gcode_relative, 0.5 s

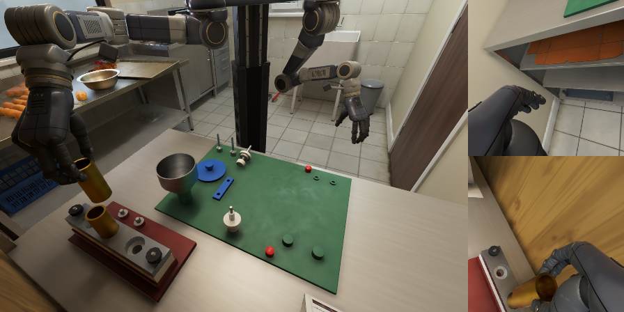R 543 -546 1079, 1 0 -100, 98 -18 1, 32, tips 15 24 124, 23 71 125, 6 71 125, -10 42 56, -22 42 51. L 302 269 833, -9 0 -100, -100 0 9, 96, tips 15 12 123, 21 -106 124, 4 -106 125, -13 -107 122, -28 -104 102. Base. Camera 898 -341 1321, -76 17 -63, 26 96 -6

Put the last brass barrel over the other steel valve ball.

T1 G91 G1 X-24.3 Y-61.8 Z-56.9 A0.0 B0.0 C-1.9 S17.0
